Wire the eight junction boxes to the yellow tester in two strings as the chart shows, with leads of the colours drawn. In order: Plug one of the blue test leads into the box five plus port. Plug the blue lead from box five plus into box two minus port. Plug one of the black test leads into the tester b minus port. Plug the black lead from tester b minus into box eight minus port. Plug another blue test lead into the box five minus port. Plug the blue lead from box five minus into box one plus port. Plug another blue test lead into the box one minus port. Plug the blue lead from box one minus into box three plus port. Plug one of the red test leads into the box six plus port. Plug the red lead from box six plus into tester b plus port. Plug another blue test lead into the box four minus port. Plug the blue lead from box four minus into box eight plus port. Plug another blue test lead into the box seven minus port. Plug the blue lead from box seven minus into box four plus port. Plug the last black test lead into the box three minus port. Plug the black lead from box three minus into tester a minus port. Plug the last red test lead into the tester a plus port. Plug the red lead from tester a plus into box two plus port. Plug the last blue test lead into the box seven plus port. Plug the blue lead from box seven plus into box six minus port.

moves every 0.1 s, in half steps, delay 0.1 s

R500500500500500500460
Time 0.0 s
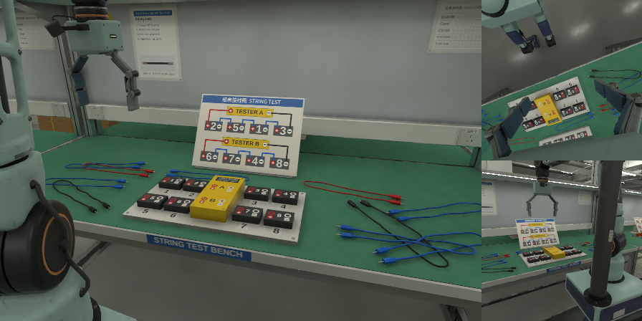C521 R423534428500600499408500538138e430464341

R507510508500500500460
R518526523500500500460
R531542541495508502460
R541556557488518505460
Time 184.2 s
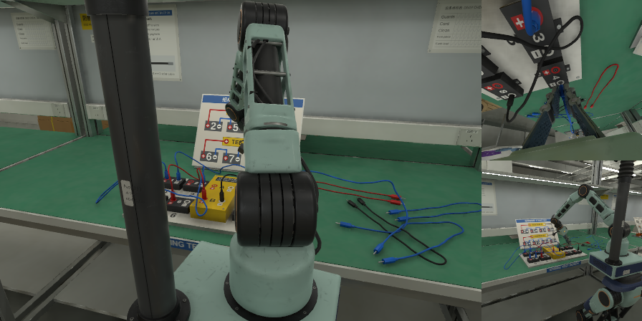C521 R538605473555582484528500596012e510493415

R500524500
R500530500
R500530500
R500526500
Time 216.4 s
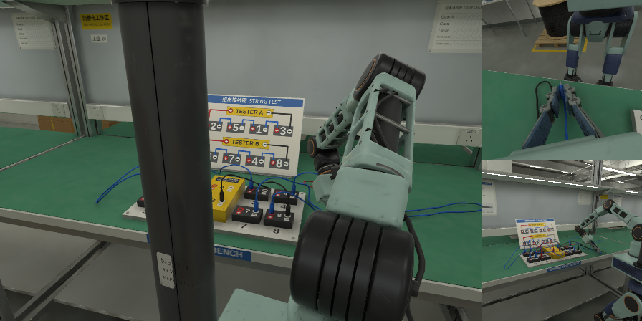C521 R567616409513565425401500483012e565517391

R500502500
hold
hold
R500506500
R500510500500500500481
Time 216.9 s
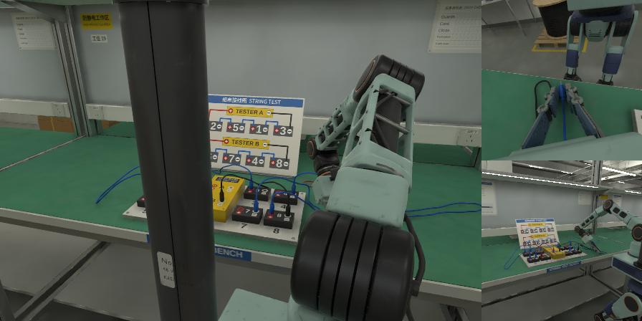C521 R567617409513565425401500483019e565518392

hold
hold
hold
hold
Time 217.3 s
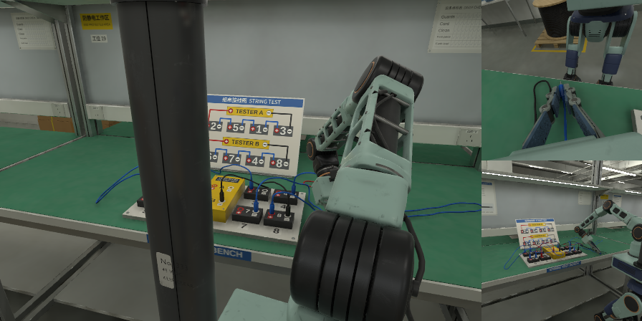C521 R566617408513564424401500483012e565518392

hold
R502486501e505490494
R501464503e505476487
R499436506506504501500
R495420511511508501500
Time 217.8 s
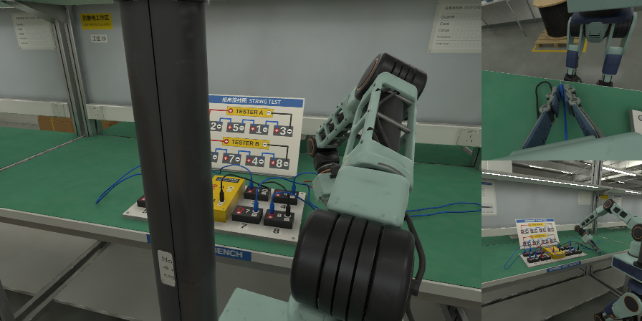C521 R567614409513565425401500483012e566516391

R492416512521514504500
R491418513529518504500
R491420513535522502500
R490422515536524500500
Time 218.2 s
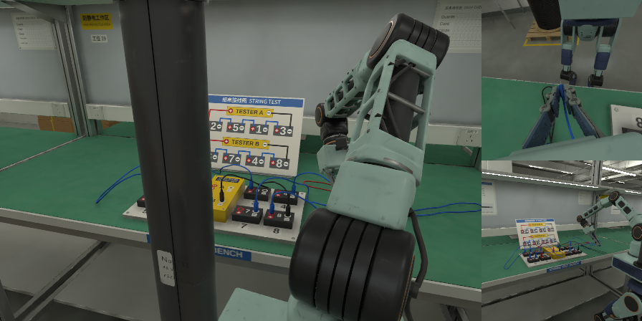C521 R565596412505576435400500492012e566500380

R486428520536524500500
R482432527537524499500e484438427
R477440536538522497500
R473452544536522496500
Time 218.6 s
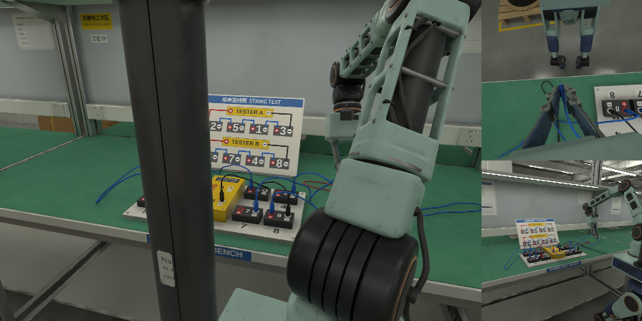C521 R562580416496591459401501511012e563483363

R468466553537522494500
R465478560536522491500
R461488563537524490500
R461498563538524488500
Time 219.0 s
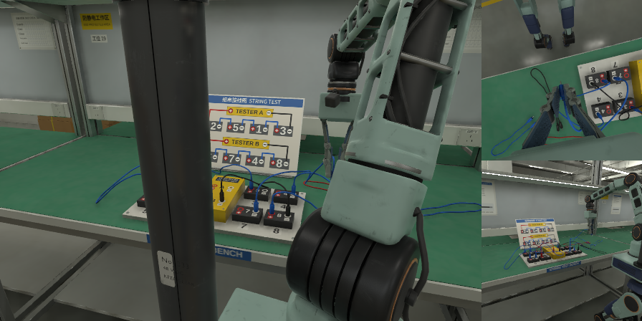C521 R555572427496599486404501527012e555475353

R461502563536522487500
R462502566535522484500
R460502569536522482500
R459504567536522482500
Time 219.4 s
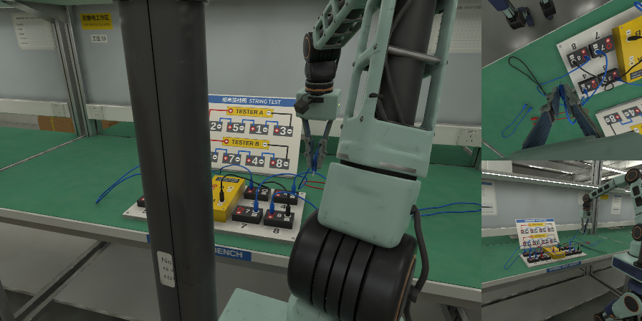C521 R547572441507599512410501544012e547472351

R459504567535522480500
R459506567533522479500
R456512568532524478500
R459522567530522477500
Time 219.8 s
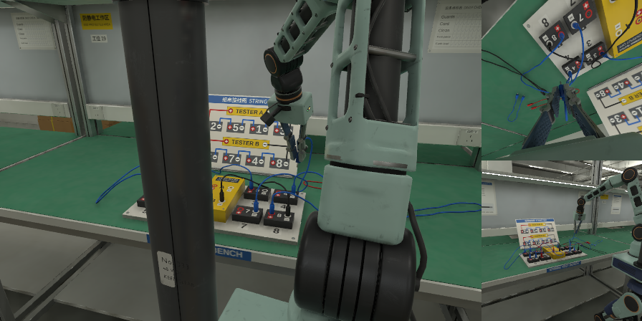C521 R538573456524591533419500559012e538472355

R464538562525518477500
R471554552521516481500
R479570536514510487500e466546566
R488582523508504493500
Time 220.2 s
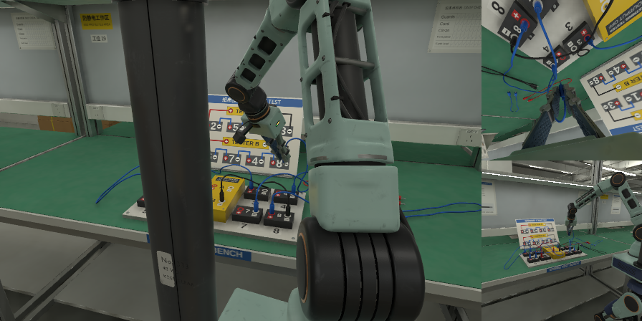C521 R530581469543579543429500571012e527479368

R496576512504500497500
R498564504
R500546500
R502532501
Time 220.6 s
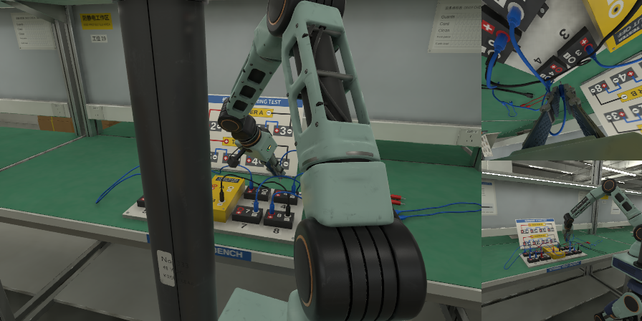C521 R528597472547576545431500572012e523487378

R501516498
R501506498
R500500500
hold
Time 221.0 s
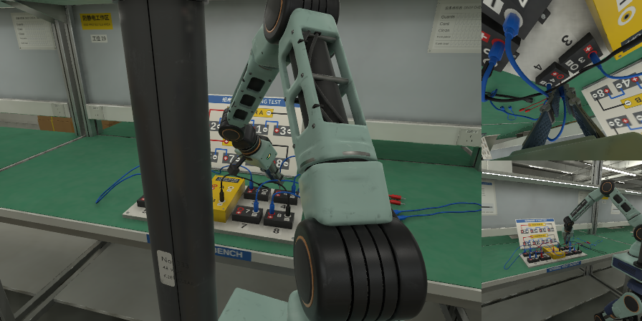C521 R528601472547576545431500572012e522489380

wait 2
R499506502
R498512504
R498514504
R499512502
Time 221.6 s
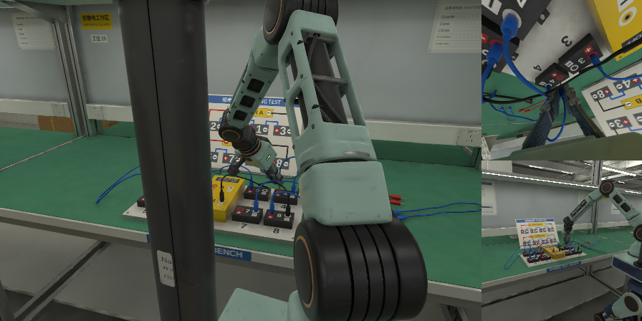C521 R528602472547576545431500572012e522490381

R500512500
R500512500
hold
R500506500499500502500
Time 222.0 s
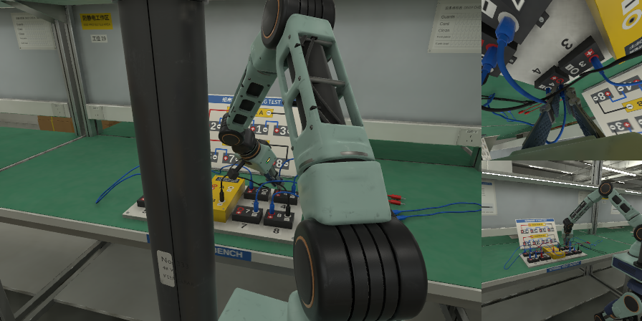C521 R528604473547576545431500572012e521491382

hold
hold
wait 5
R500508500
R500510500
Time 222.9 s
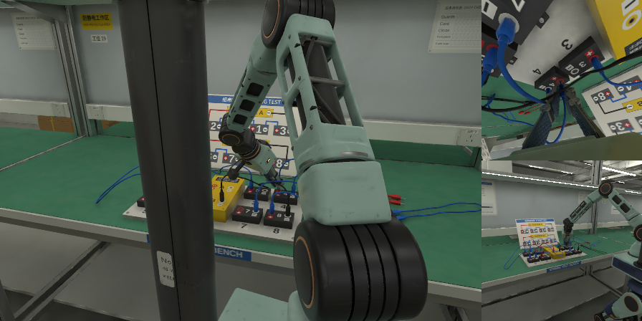C521 R528605472547576545431500572012e522491382

hold
hold
hold
R502512501
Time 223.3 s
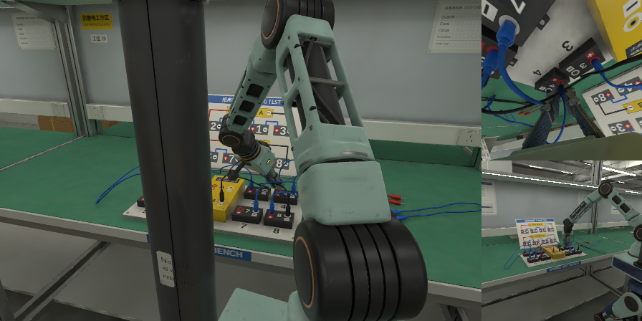C521 R528605472547576545431500572012e521491382

R502522501
R502528501
R502530501
R502530501
